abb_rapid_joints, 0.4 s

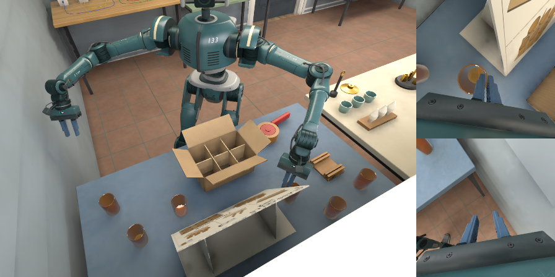R joints 70 62 -66 68 -93 71 -20, 577 -461 131, 35 15 -93, 39 -92 -1, 32. L joints 83 71 -97 77 -86 54 -11, 535 481 77, 35 -9 -93, -27 -96 -1, 6. Torso joints 350. Base. Camera 1081 359 891, -63 -22 -74, -31 95 -2
T_ROB_R: MoveAbsJ [70.0,62.0,-66.1,68.1,-92.9,71.2,-20.2], vmax, fine, tool0;
T_ROB_R: g_MoveTo 32.0;
T_ROB_L: MoveAbsJ [82.5,70.6,-97.4,77.3,-85.9,54.1,-10.6], vmax, fine, tool0;
T_ROB_L: g_MoveTo 6.1;
Set_torso [349.7];
Set_base [0.0,0.0,0.0];

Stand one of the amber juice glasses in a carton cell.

T_ROB_R: MoveAbsJ [69.9,62.1,-66.1,68.2,-92.9,71.2,-20.2], vmax, fine, tool0;
T_ROB_L: MoveAbsJ [87.0,73.1,-95.5,83.2,-88.6,59.9,-5.0], vmax, fine, tool0;
T_ROB_L: g_MoveTo 0.0;
Set_base [0.0,0.2,0.0];
